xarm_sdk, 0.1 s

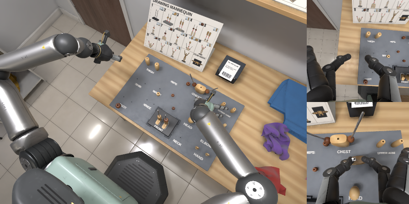R 673 -150 104, 58 3 -81, 4 -100 -1, 17, tips 0 -18 145, 23 102 130, 0 17 146, -23 99 132. L 595 341 264, 50 0 -87, -1 -100 0, 34, tips 0 27 145, 23 -102 129, 0 -25 147, -23 -103 129. Base. Camera 304 -163 1049, 22 25 -94, 55 -83 -9
right.set_servo_cartesian([673.3, -150.0, 103.7, -179.3, -35.5, 1.8])
right.set_gripper_position(114)
right.move_thumb(0.0, -18.1, 144.9)
right.move_index(23.0, 102.2, 129.6)
right.move_middle(0.0, 16.6, 146.4)
right.move_ring(-23.0, 99.4, 132.1)
left.set_servo_cartesian([594.8, 340.9, 263.7, -179.8, -29.7, -0.5])
left.set_gripper_position(230)
left.move_thumb(0.0, 26.9, 145.1)
left.move_index(23.0, -102.3, 129.4)
left.move_middle(0.0, -24.9, 147.0)
left.move_ring(-23.0, -102.6, 129.3)
base.move(0.0, 0.0, 0.0)

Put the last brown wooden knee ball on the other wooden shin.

right.set_servo_cartesian([671.4, -150.4, 104.9, -179.3, -35.5, 1.9])
right.set_gripper_position(111)
right.move_thumb(0.0, -18.2, 144.9)
right.move_index(23.0, 102.7, 129.6)
right.move_middle(0.0, 16.3, 146.4)
right.move_ring(-23.0, 102.1, 130.2)
left.set_gripper_position(231)
left.move_thumb(0.0, 27.0, 145.1)
left.move_index(23.0, -103.0, 129.5)
left.move_middle(0.0, -25.0, 147.0)
left.move_ring(-23.0, -102.4, 129.6)
base.move(0.2, 0.0, 0.0)
